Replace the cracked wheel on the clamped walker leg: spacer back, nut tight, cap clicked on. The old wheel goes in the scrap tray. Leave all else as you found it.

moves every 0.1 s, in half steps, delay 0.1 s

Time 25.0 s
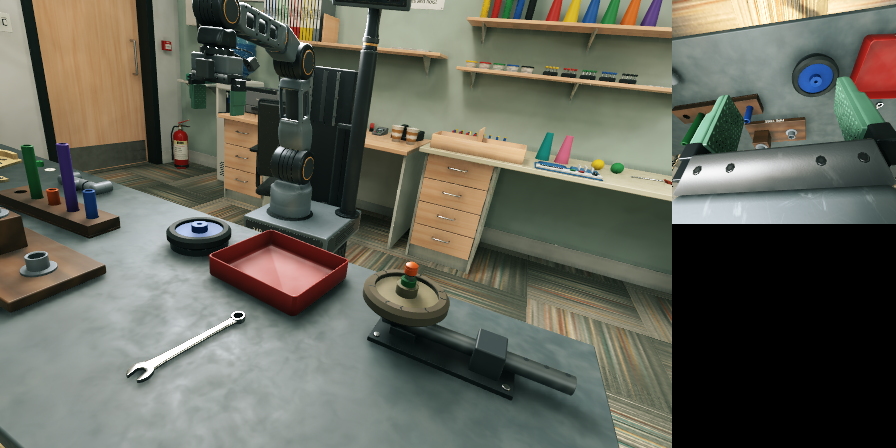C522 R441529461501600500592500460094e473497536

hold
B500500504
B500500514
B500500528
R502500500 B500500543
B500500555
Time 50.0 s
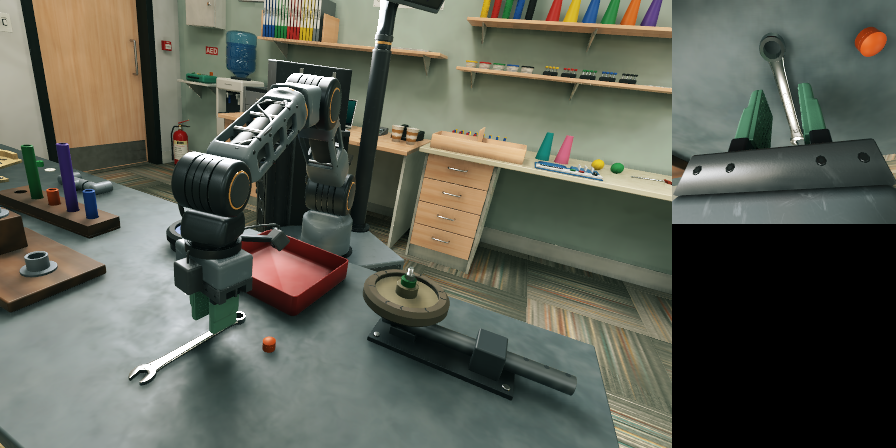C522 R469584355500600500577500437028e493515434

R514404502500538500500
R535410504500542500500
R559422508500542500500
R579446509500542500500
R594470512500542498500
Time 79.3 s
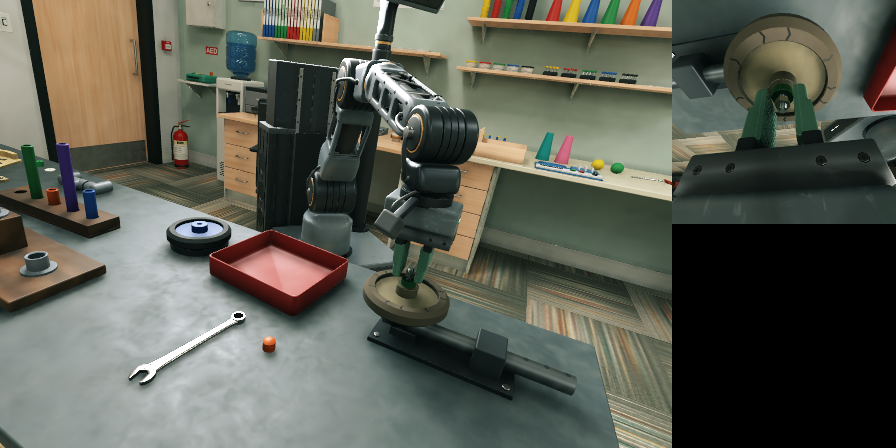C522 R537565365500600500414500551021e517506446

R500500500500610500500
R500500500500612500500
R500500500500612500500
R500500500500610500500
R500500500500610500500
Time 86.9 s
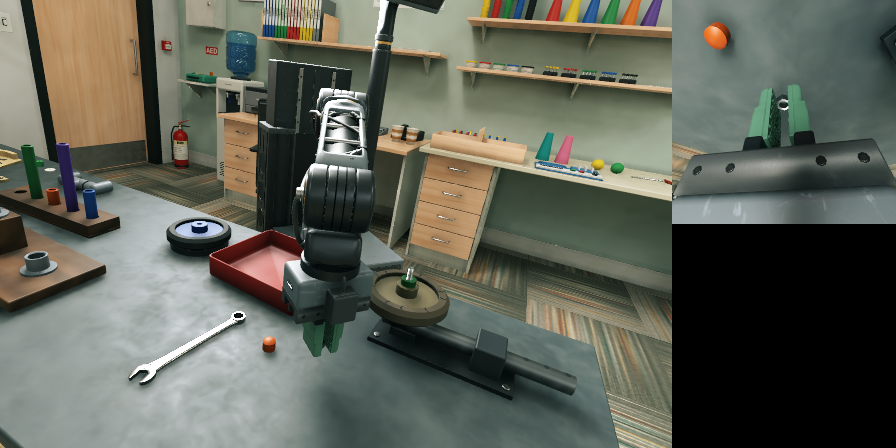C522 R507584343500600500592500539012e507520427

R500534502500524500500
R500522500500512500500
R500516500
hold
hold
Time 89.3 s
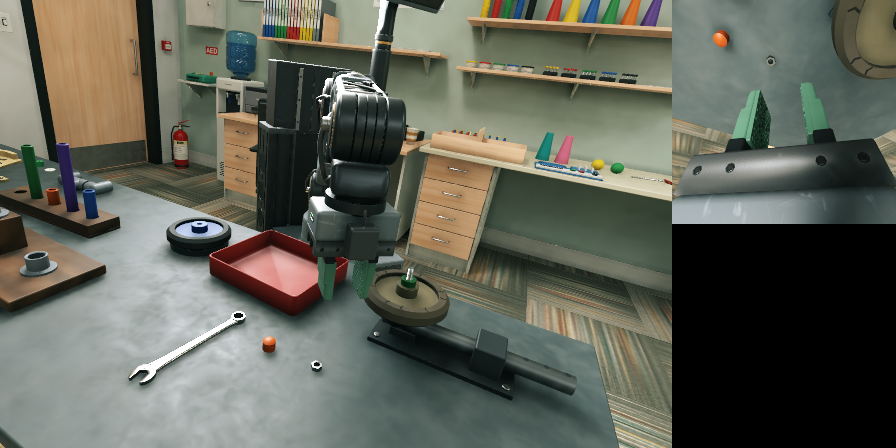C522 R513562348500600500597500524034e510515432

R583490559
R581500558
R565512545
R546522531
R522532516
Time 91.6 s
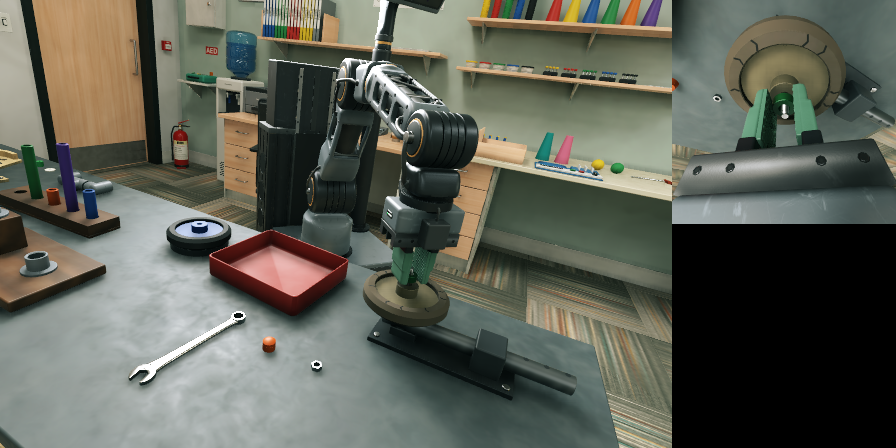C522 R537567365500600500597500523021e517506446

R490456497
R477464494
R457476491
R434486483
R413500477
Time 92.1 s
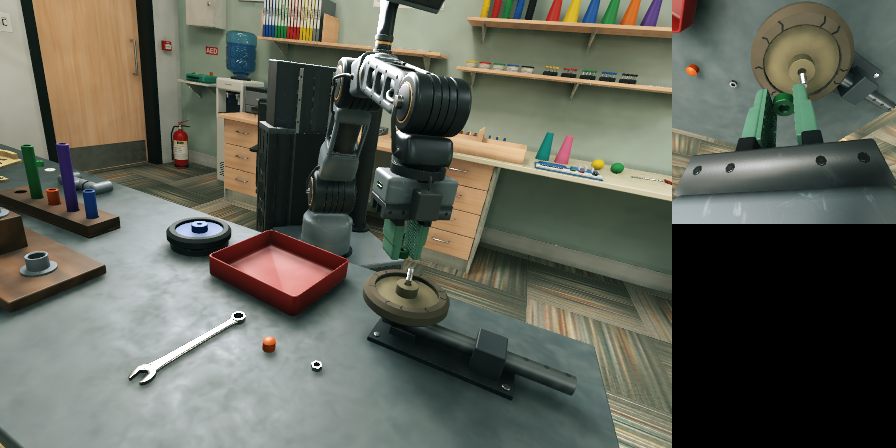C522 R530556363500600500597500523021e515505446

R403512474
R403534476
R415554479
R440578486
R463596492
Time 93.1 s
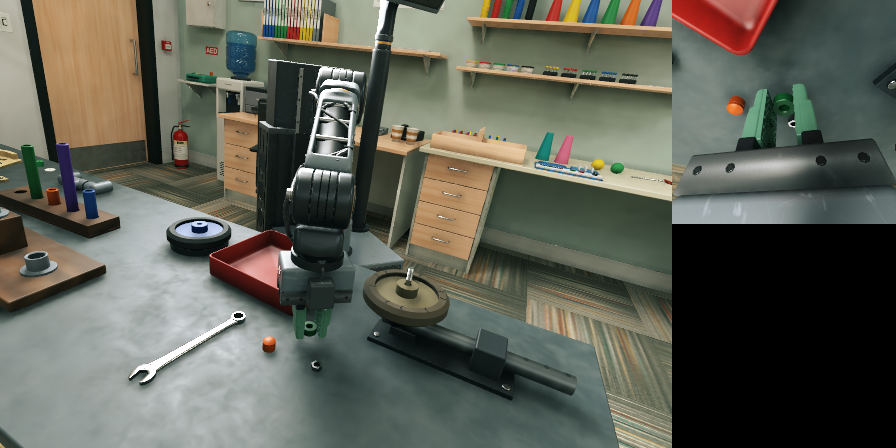C522 R503587356500600500597500523021e506511437

R502520500
R500510500
hold
hold
R500502500500498500513
hold
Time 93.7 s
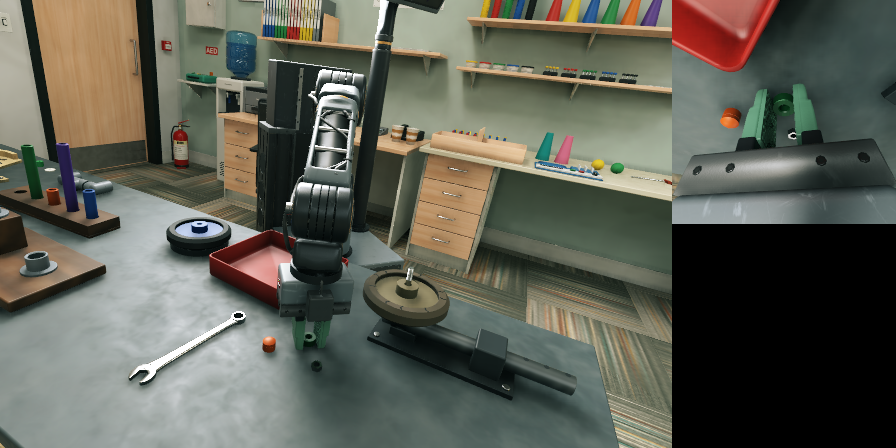C522 R503592356500600500597500523021e506512435

R500502500500500500500
hold
hold
hold
R500492500
R500482500
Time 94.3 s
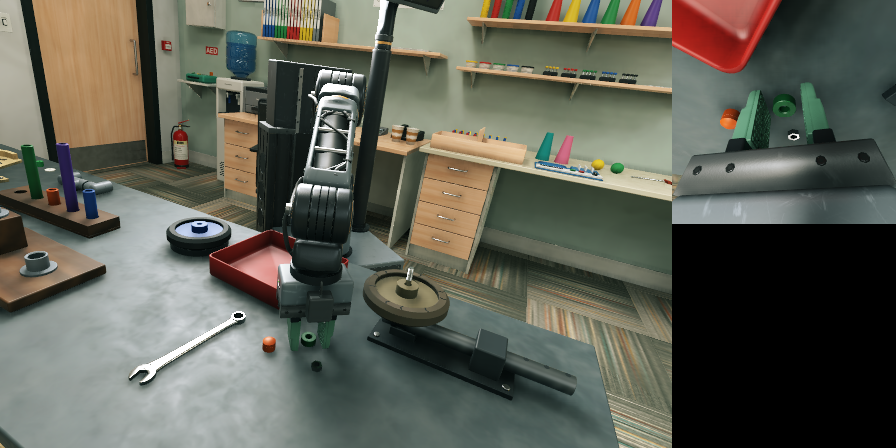C522 R503592356500600500597500524034e506512435

R500460500500500500512
R500436500
R504416502
R508406503
R523406506
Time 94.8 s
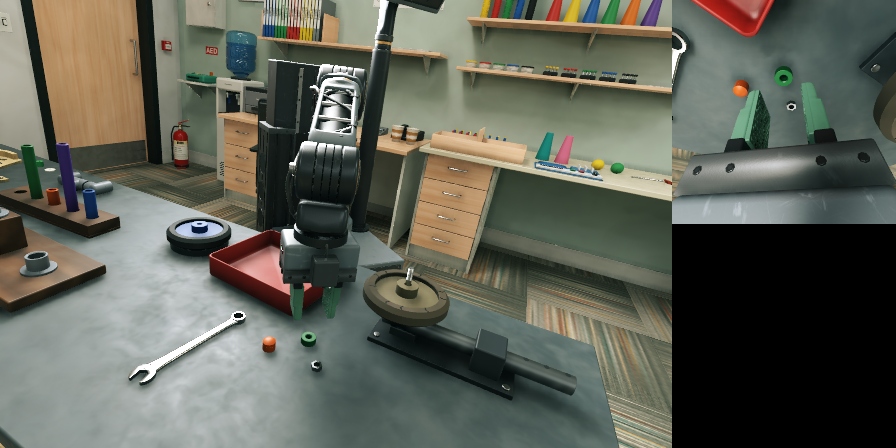C522 R503576356500600500597500524040e506510439

R545414511
R568436517
R585460521
R593480522
R597492522
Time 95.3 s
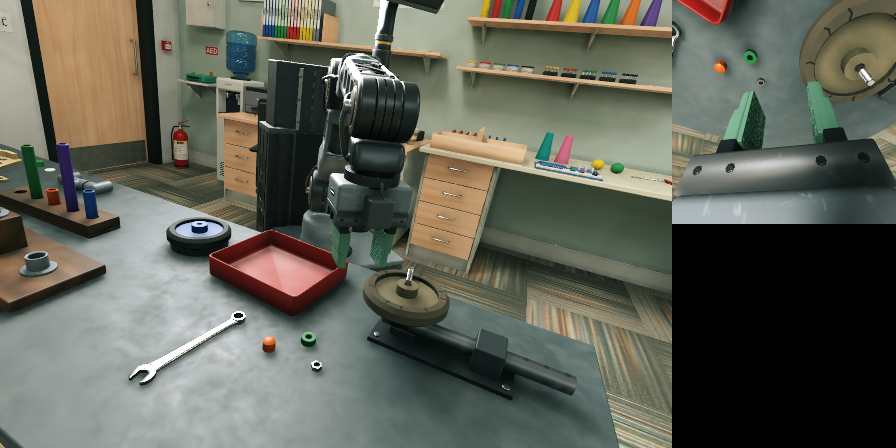C522 R520559360500600500597500524046e511506444

R585506521
R564518515
R537528510
R517536504
R502538500
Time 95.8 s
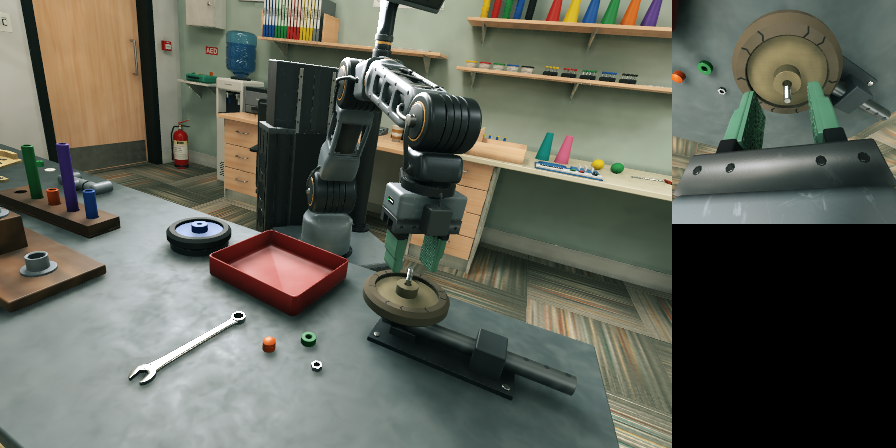C522 R537563365500600500597500524046e517505447

R500538500
R500536500
R500528500
R500518500
hold
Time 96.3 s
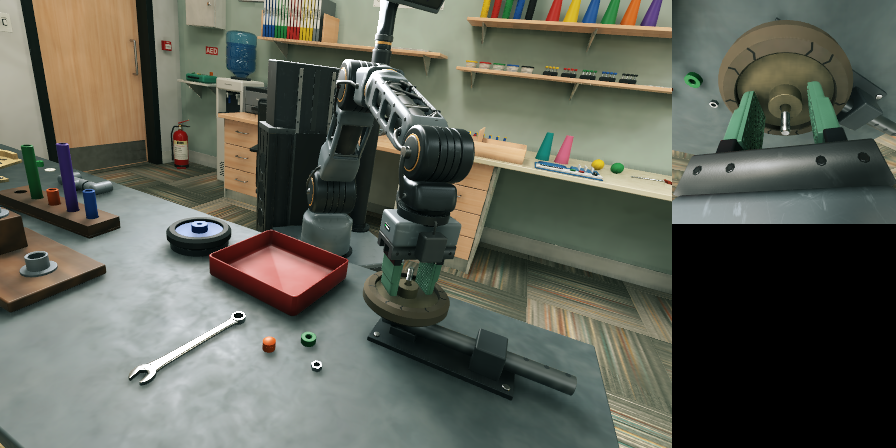C522 R537571365500600500597500524046e517506445

hold
R500498500500500500460
R500498500500500500460
R500500500500500500460
R500500500500500500460
R498500498
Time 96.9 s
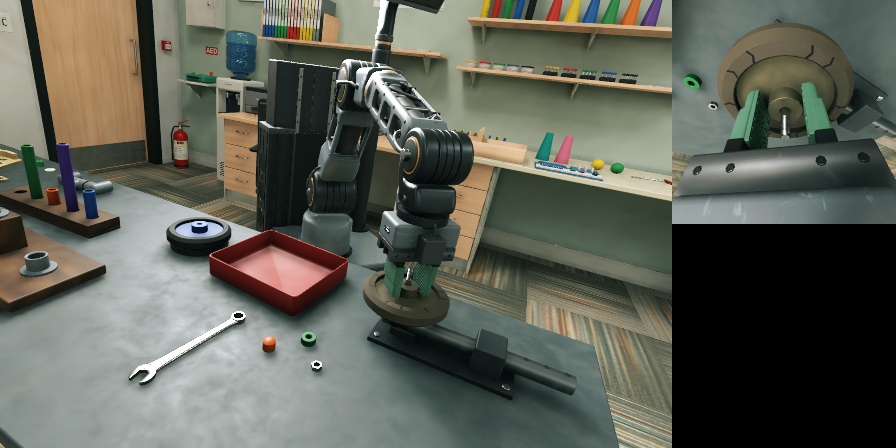C522 R537572365500600500597500524032e517506445

hold
hold
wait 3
R498490498
R498480498
R498464500
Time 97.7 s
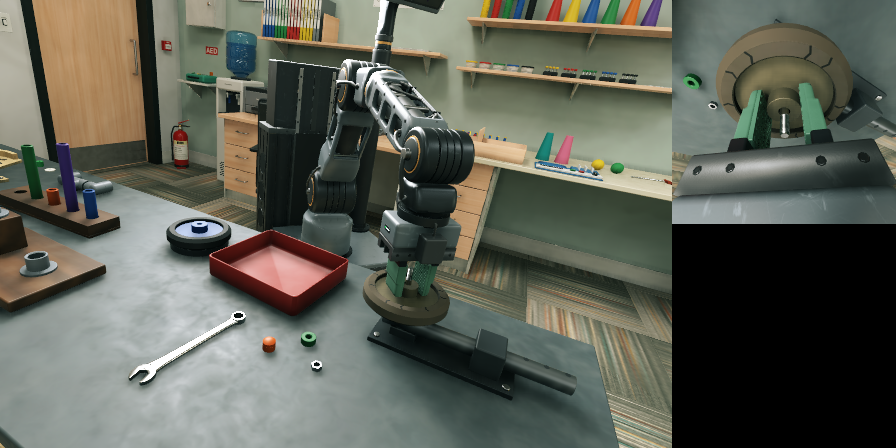C522 R537572365500600501597500524031e517506445

R498452500
R498448498
R498448498
R498448498
R496450500
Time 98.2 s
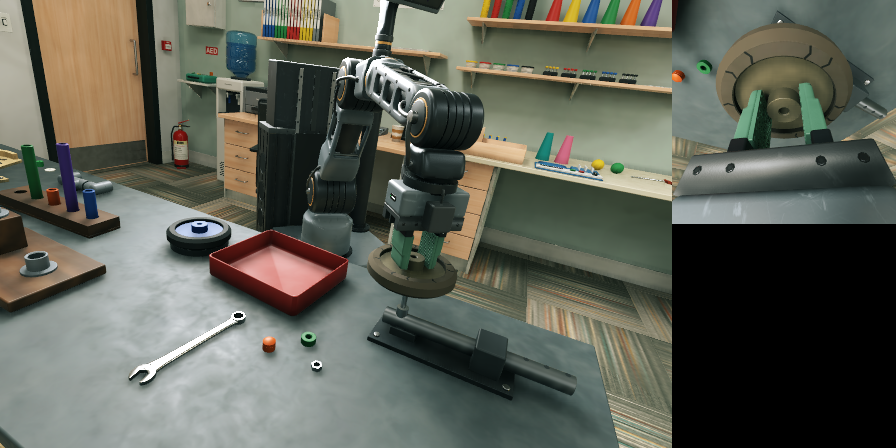C522 R537559365500600501597500524031e517506446

R492456505498502500500
R483464510498504500500
R468474522500504500500
R451486533500506500500
R435492545500508500500
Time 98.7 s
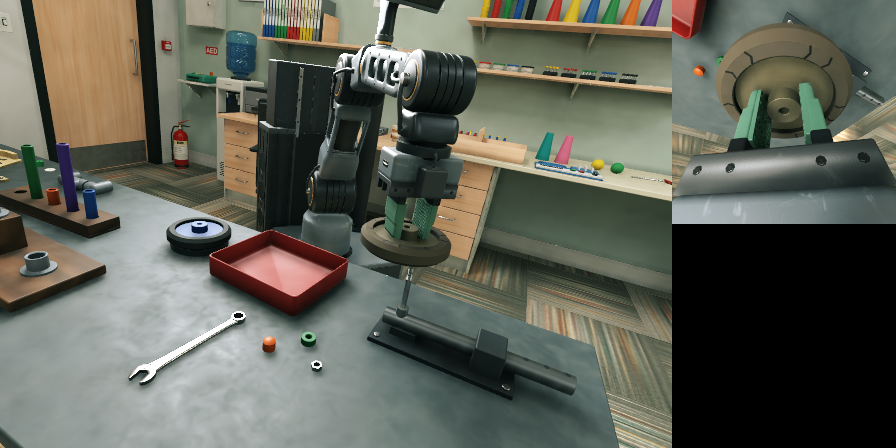C522 R532550368500600500598500521031e515504450

R423496553500508500500
R418498557502508500500
R416498559500510500500
R416500559500510502500
R418500559502508502500
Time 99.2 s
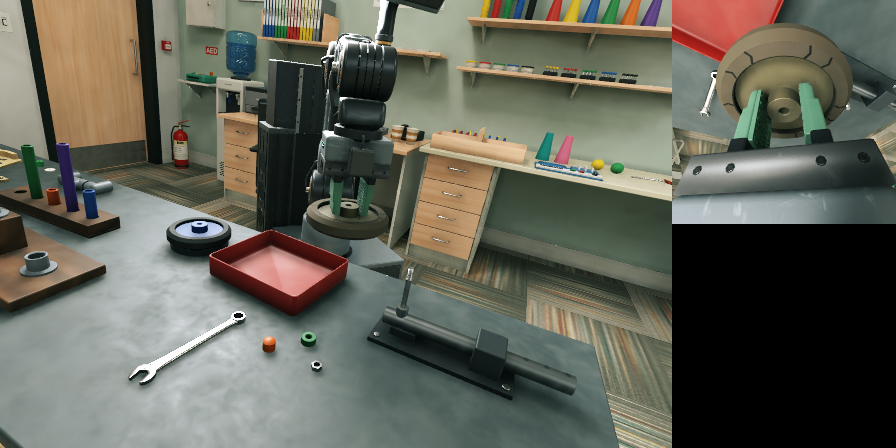C522 R513550381501600499599499514031e509498466

R418508557502508500500
R419520555500510500500
R431542548500510502500
R444562538500508502500
R462576524500508500500
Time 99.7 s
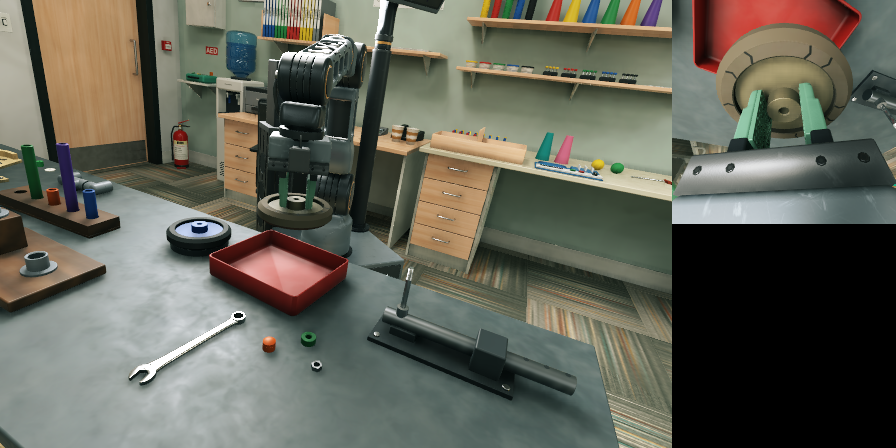C522 R491556396500600500600500505031e507496478

R479574514500508500500
R492558505
R498534500500504500500
R502514500500502500500
R502504500
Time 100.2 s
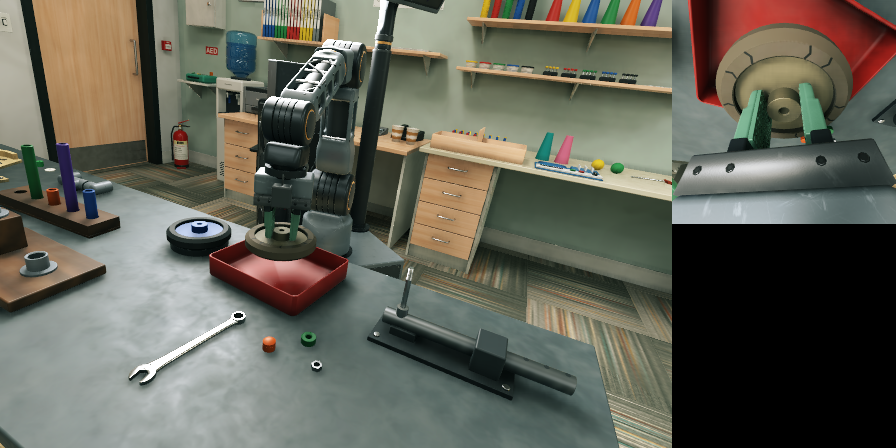C522 R486571399500600500600500500031e507496478

hold
hold
R500510500
R500522500
R500538500
R502548502
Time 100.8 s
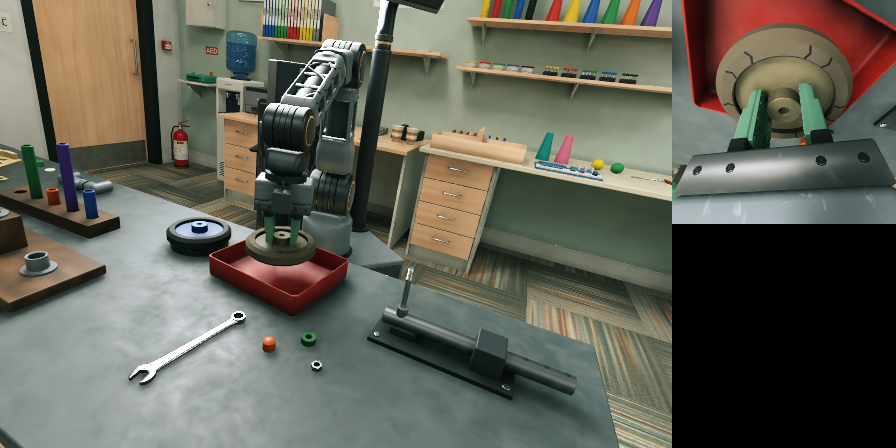C522 R487574399500600500600500500031e507496477

R502542502
R500528500
R500518500
R500514500
hold
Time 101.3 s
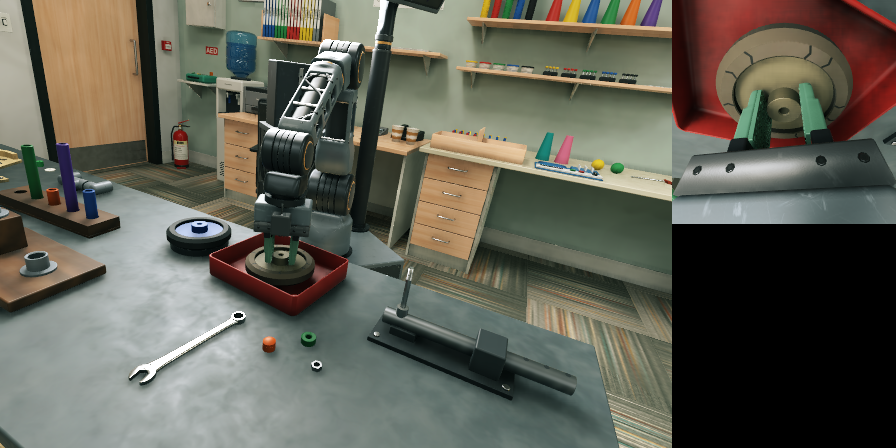C522 R487584399500600500600500500031e506497473

R500504500
hold
hold
R500500500
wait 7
R500500500500500500515
hold
hold
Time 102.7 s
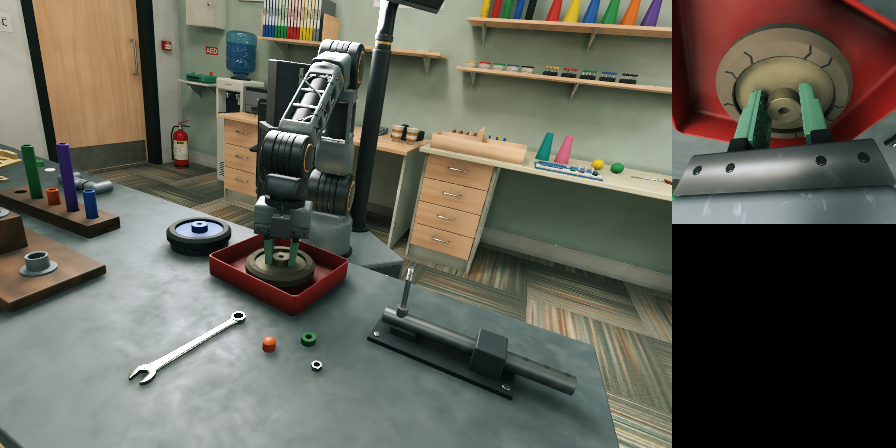C522 R487584399500600500600500500031e506497473

hold
hold
hold
R500498500
R500486500
R496470502500502500504
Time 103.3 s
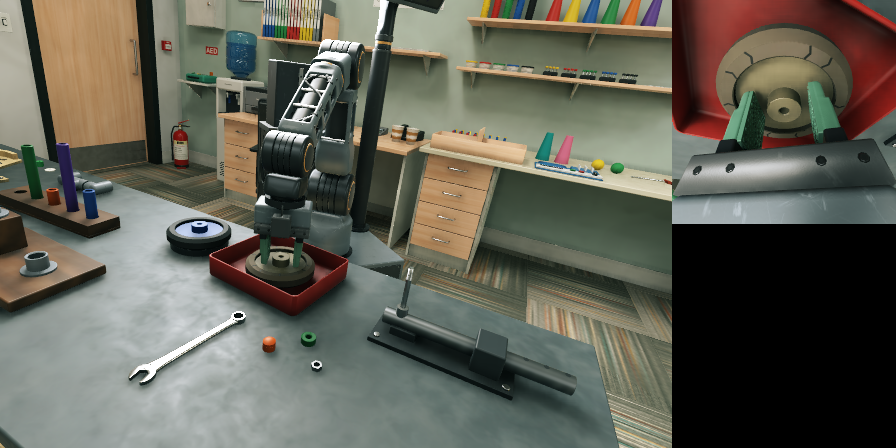C522 R487584399500600500600500500046e506497473

R485446508500506500500
R466432518500510500500
R439444533500514500500
R414464545502516500500
R403484551502516500500
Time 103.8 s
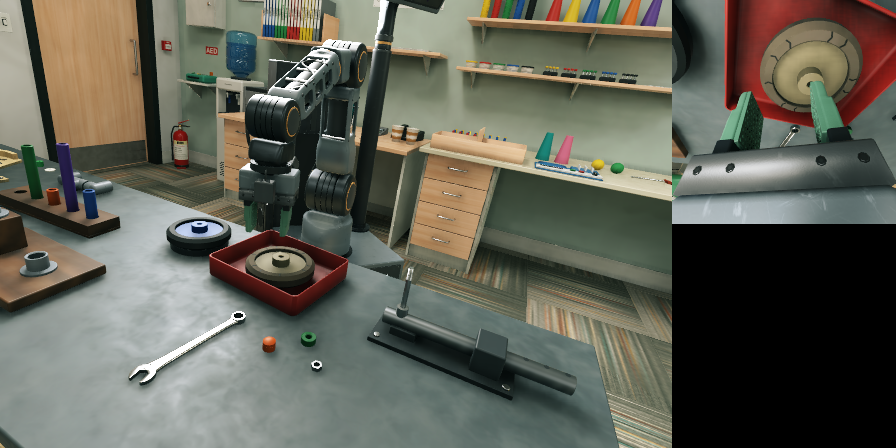C522 R477570404501600499600499491050e507496479

R401496553500516502500
R399502553500516502500
R401504553502516502500
R407512548502514502500
R420520543500514500500
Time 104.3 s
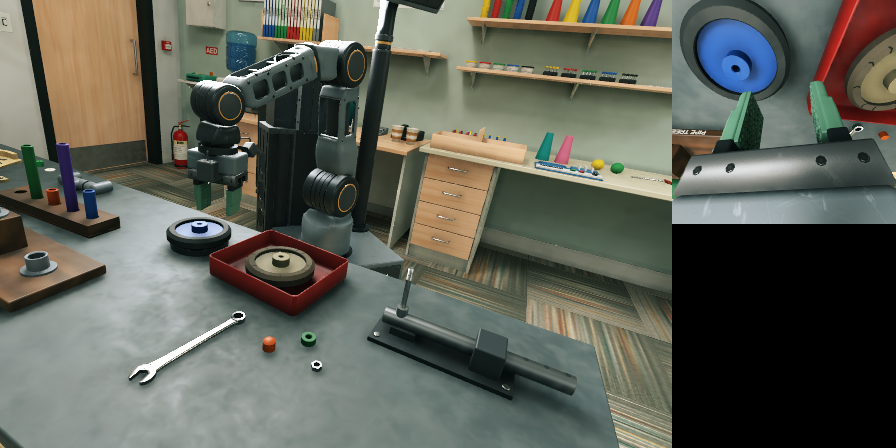C522 R451569418500600500597500477050e505496479

R447526528500510500500
R473526513500506502500
R492518503
hold
hold
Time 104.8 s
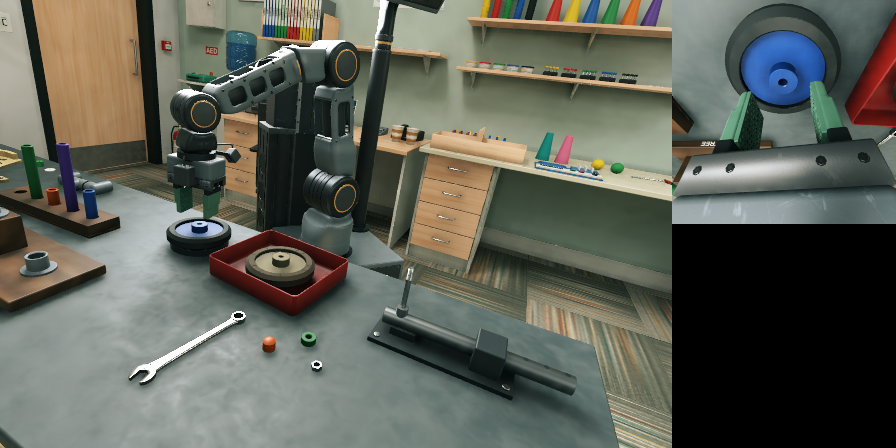C522 R441575423500600500596500471050e501497476

R500502500
R500510504
R501520506
R501530506
R500536504
R500532502
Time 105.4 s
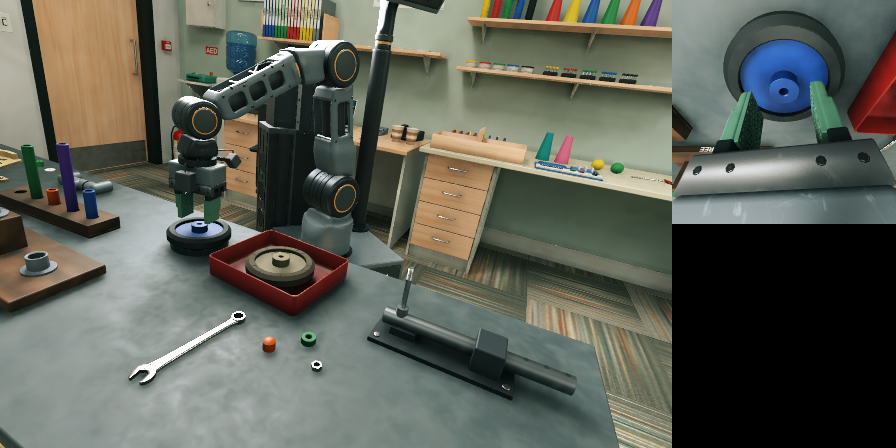C522 R441579424500600500596500471050e500497476

R500524500
R500512500
hold
hold
R500500500500500500460
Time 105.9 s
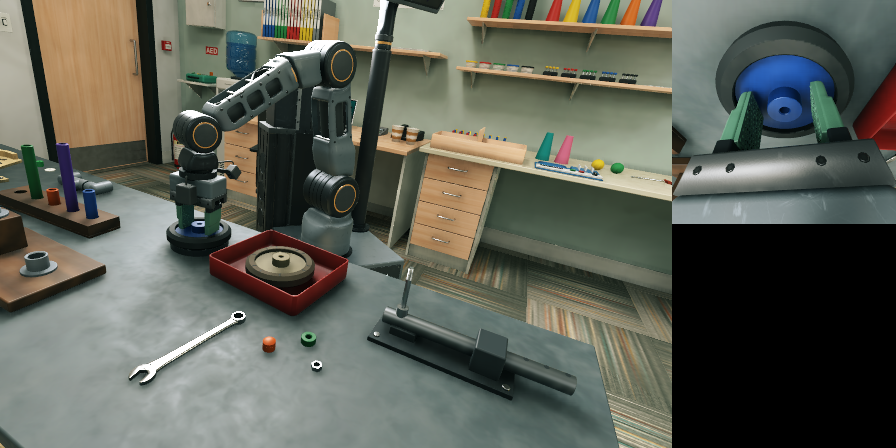C522 R441584424500600500596500470050e499497475

R500500500500500500460
R500500500500500500460
R502500500500500500460
R502500500500500500461
R500500500
hold
